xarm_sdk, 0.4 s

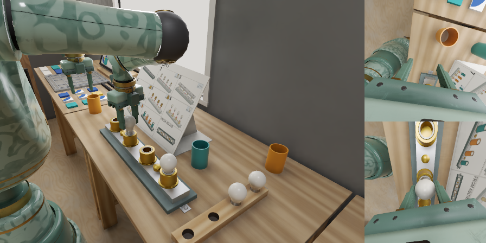R 383 -20 917, 1 0 -100, 97 25 1, 45. L 327 295 950, 1 0 -100, 100 -1 1, 61. Base. Camera 105 -676 1298, 54 70 -48, 80 -60 2
right.set_servo_cartesian([383.5, -20.3, 917.0, 179.5, 0.0, 104.5])
right.set_gripper_position(348)
left.set_servo_cartesian([327.5, 294.6, 950.0, 179.4, 0.0, 89.4])
left.set_gripper_position(468)
base.move(0.0, 0.0, 0.0)

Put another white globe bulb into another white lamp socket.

right.set_servo_cartesian([383.6, -20.6, 905.4, 179.6, 0.0, 75.1])
right.set_gripper_position(326)
left.set_servo_cartesian([327.5, 294.5, 950.0, 179.5, 0.1, 89.4])
base.move(0.0, -0.2, 0.0)
